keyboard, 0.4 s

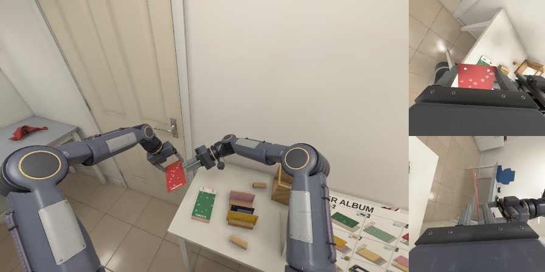R -78 551 480, -87 42 -24, -41 -91 -11, 26. L -150 568 513, 41 91 11, 88 -42 24, 89. Base. Camera 774, 0 61 79, 100 0 0

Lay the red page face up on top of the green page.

R> d108 r6 w6 i2 e2 l10 z4 L> d60 f43 s11 e10 j9 x19
